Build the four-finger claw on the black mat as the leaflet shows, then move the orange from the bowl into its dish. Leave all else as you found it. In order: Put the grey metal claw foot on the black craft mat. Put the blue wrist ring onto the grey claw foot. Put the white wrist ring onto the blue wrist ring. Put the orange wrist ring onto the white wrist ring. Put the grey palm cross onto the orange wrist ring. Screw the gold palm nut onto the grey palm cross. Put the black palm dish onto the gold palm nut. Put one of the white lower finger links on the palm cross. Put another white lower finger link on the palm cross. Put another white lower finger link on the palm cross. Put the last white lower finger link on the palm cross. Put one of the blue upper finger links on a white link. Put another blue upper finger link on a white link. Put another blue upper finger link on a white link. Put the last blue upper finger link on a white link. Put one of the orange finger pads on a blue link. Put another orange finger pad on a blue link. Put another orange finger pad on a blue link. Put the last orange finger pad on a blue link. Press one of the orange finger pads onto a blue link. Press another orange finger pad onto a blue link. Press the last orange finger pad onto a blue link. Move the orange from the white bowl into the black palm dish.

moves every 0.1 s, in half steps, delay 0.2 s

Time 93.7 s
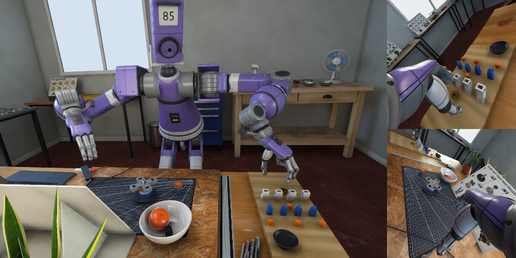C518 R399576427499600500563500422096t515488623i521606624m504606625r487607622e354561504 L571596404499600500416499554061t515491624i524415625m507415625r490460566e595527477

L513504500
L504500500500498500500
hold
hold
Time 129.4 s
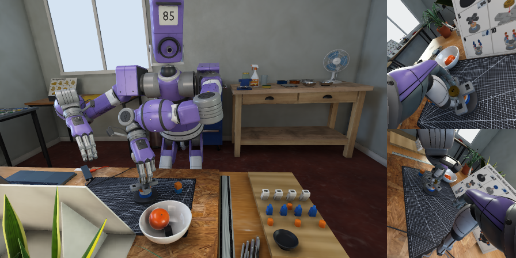C518 R399576427499600500563501422096t515488623i521606624m504606625r487607622e354561504 L452595409500600500445500584026t515474624i524431626m506433626r490460566e512538422

Lt500496500
Lt500494500i500501500
Lt500494500
Lt500499500m500501500
Lt500495498i500504499m500504499r500500499
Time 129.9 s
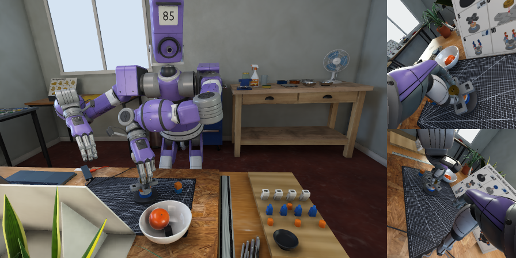C518 R398576427499600500563501422096t515488623i521606624m504606625r487607622e354561504 L452595409500600500445500584024t515469625i523430626m506431625r490460566e511538422

Lt501491496i499506498m500506498r500500497
Lt501490496i499506498
L500500500500502500500t501490497i499506499r500500497
L500500500500522500500r500500497e512468495
L503498499500548500500e533454493
L503498499500572500500m500505499r500500497
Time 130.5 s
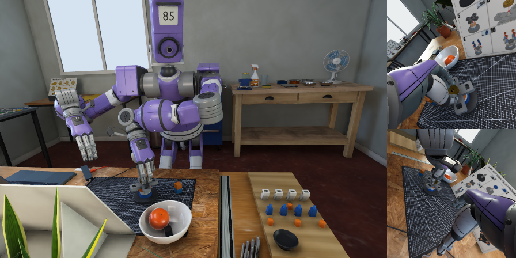C518 R398576427499600500563501422096t515488623i521606624m504606625r487607622e354561504 L452596409500600500448500585021t515468624i523431625m506432625r490460562e512535421

L504500500500588500500t500489497r500499497
L504500500500598500500
L504500497500598500500r500499498
L504500497502598501500r500499498e586476516
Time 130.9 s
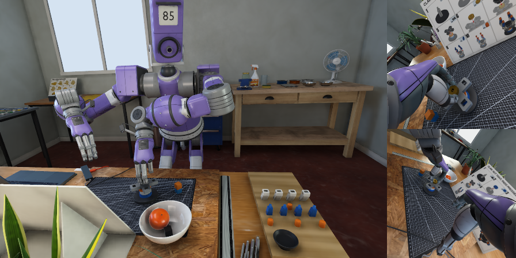C518 R398576427499600500563500422096t515488623i521606624m504606625r487607622e354561504 L452596409501600500502500600020t515468624i523432625m506433625r490459558e528529421

L504500497502596501500
L502500496502594501500e557468516
L502502496502590501500m500505498r500498499
L501500498502576501500e506452505
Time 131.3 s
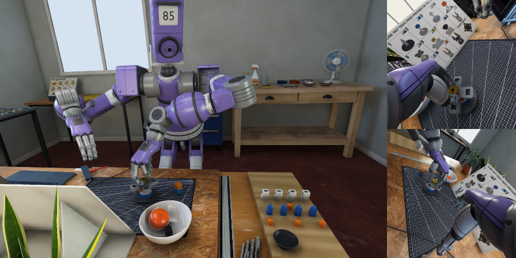C518 R398576427500600500563500422096t515488623i521606624m504606625r487607622e354561504 L453596409501600500562499578020t515468624i523432625m506432625r490458556e540525423

L501500498501562503500
L500500496502554501500e494486499
L498500495500552500500e505532498
L498500495500560500500e510578498
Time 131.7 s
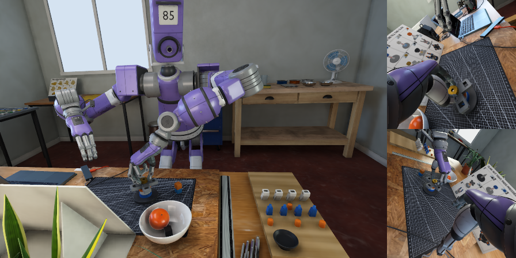C518 R398576427499600500563500422096t515488623i521606624m504606625r487607622e354561504 L453596408500600500597500526020t515467624i523431625m506432625r490456555e543516425

L498500495500570500500e498602499
L500500496500576500500
L497502496500586500500
L497502496500596500500
